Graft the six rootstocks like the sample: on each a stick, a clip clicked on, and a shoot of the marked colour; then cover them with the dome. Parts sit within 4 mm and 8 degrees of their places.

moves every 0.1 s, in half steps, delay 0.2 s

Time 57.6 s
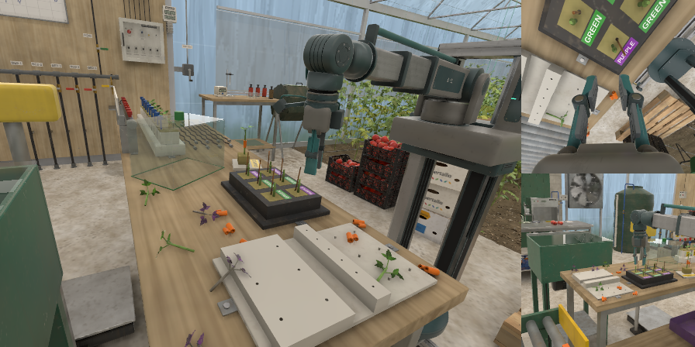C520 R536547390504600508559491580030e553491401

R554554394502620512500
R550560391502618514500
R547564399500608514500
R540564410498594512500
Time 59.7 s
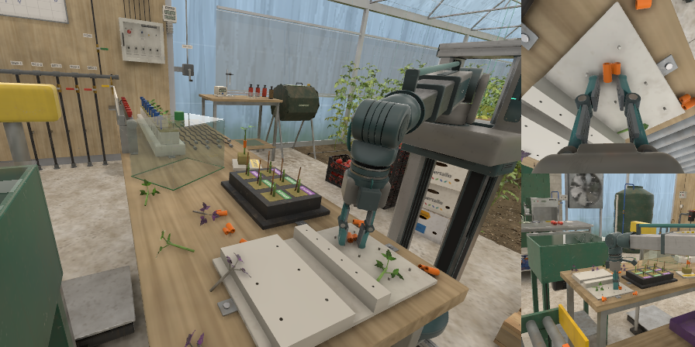C520 R551572363501600507599500483024e566513377

hold
hold
hold
hold
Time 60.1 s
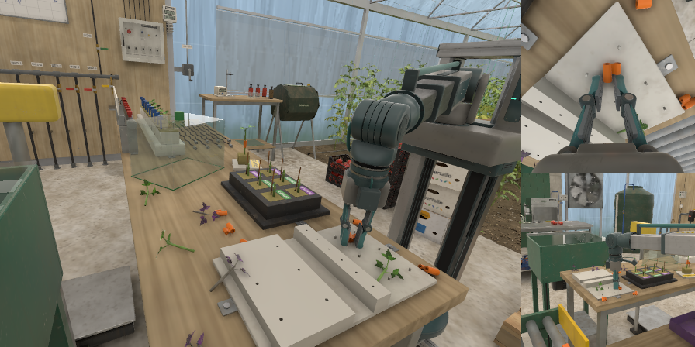C520 R551572362501600506599500483011e566513378

hold
R500500500500500500497
hold
hold
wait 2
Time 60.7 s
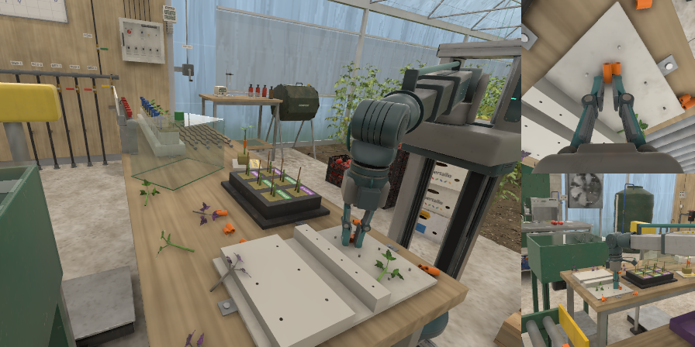C520 R551572362501600506599500483011e566513378

R496478514494500501500
R492456529485500504500
R485442559471502506500
R480440582458502511500
R472444607444502513500
R466450625433500516500
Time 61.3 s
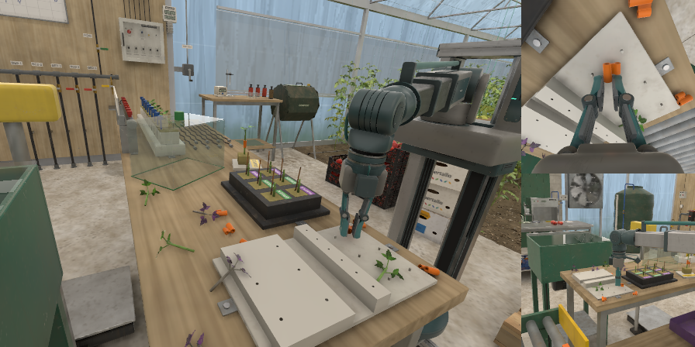C520 R549567366500600500599500483011e566508385

R459456636425500519500
R452462639421500522500
R448470639416500524500
R442476640414500525500
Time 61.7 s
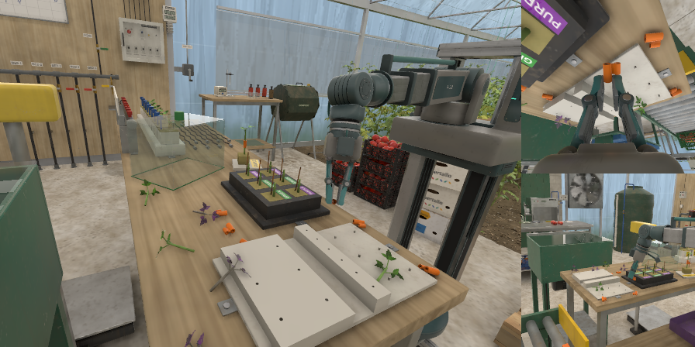C520 R543558387492592461598501483011e568505428

R436480641414502525500
R432486643416504524500
R430492642421504520500
R428498640428502515500
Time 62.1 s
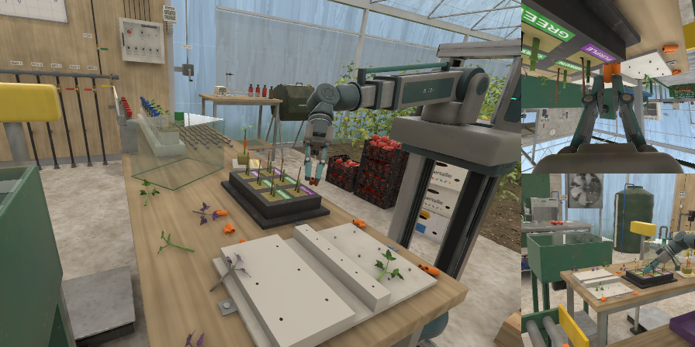C520 R535555406485568428598504482011e567513456

R429504634436502512500
R432510626445502507500
R442514608457500505500
R453518585467500502500
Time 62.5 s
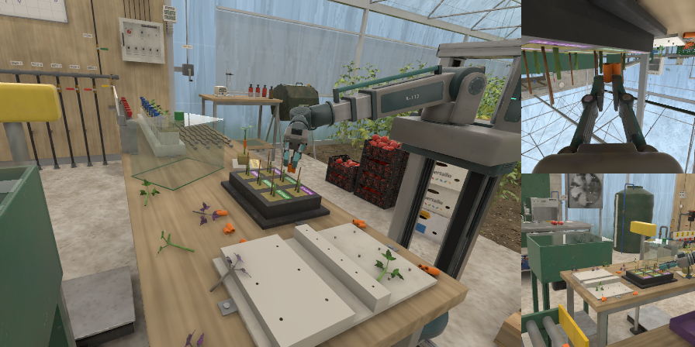C520 R523555431479528406598503479011e557533488

R469522555478500501500
R482526530
R492520515
hold
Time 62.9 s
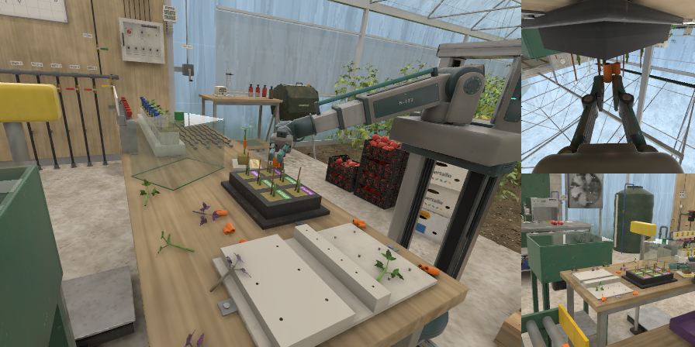C520 R515558444478510403598500478011e551543499

hold
hold
R500502498500500500522
hold
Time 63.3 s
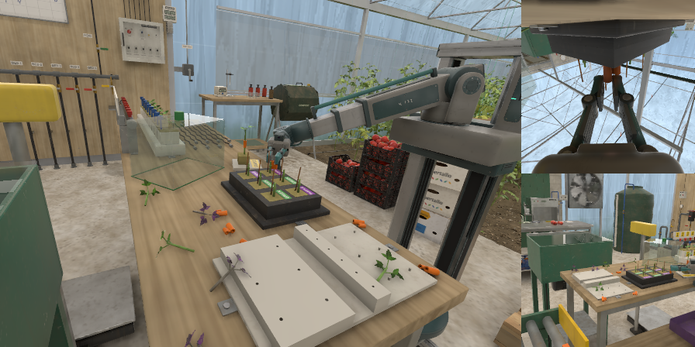C520 R515559445478509403598500478011e550545500

hold
R500500500
hold
hold
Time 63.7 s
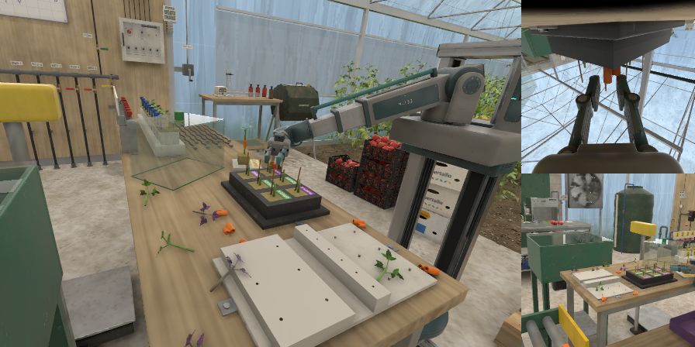C520 R515560445478508403598500478033e550545499

R500498498504498499500
R501496494532498490500
R501494492563500482500
R501492490586502475500
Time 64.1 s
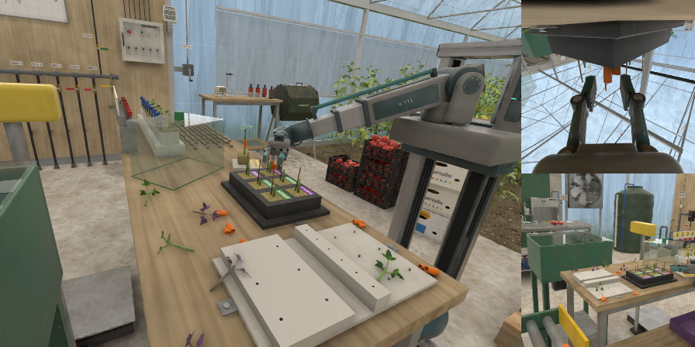C520 R515560445479513403598500479033e550543499

R501492494598504472500
R501494494603506471500
R498496498604506473500
R498500498606506473500
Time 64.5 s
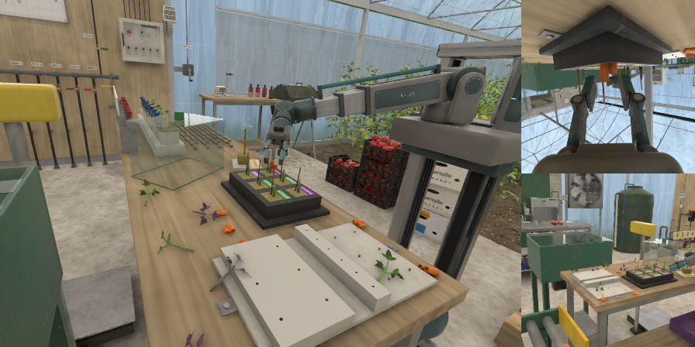C520 R515559443484560421597496478033e549520489

R498502498606508475500
R498504498606508475500
R500504498601508479500
R500502500575506483500
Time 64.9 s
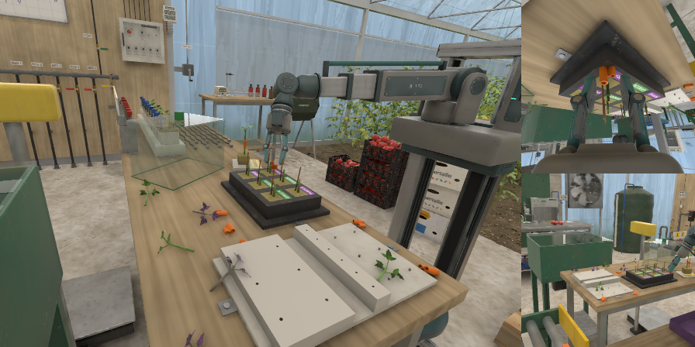C520 R515559442494594468596497473033e543504466

hold
R500500502519502496500
hold
hold
